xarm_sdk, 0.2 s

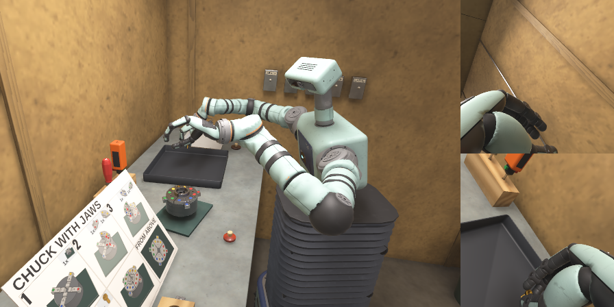R 594 -269 128, 0 0 -100, 100 4 0, 4, tips 12 29 104, 19 46 106, 5 45 105. L 592 319 385, 81 12 -58, -54 -25 -81, 20, tips 13 -23 105, 17 -56 105, 3 -55 105. Base. Camera 505 1027 678, -8 -91 -41, -100 6 6
right.set_servo_cartesian([593.7, -269.4, 128.1, 180.0, 0.2, 92.1])
right.set_gripper_position(45)
right.move_thumb(12.4, 28.7, 104.5)
right.move_index(19.5, 45.8, 105.6)
right.move_middle(5.4, 45.2, 105.0)
left.set_servo_cartesian([591.9, 319.5, 385.1, -125.6, -7.9, -76.0])
left.set_gripper_position(208)
left.move_thumb(12.9, -23.2, 105.0)
left.move_index(17.2, -55.5, 104.9)
left.move_middle(3.0, -55.4, 105.0)
base.move(0.0, 0.0, 0.0)

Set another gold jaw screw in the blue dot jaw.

right.set_servo_cartesian([590.5, -210.6, 136.7, 180.1, -0.2, 102.1])
right.set_gripper_position(33)
right.move_thumb(12.4, 29.6, 104.3)
right.move_index(19.4, 45.4, 105.5)
right.move_middle(5.3, 45.0, 105.5)
left.set_servo_cartesian([592.0, 319.6, 385.0, -125.6, -8.0, -76.1])
left.set_gripper_position(210)
left.move_thumb(12.9, -23.3, 105.0)
base.move(0.0, 0.1, 0.0)
